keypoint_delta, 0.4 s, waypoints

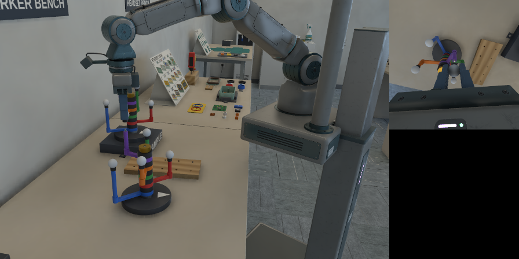R -188 297 838, 1 100 0, -22 0 98, 21. Base. Camera 563, 1 37 93, 100 -3 0

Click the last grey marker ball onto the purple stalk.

R499504500495499521505499480 B500500500
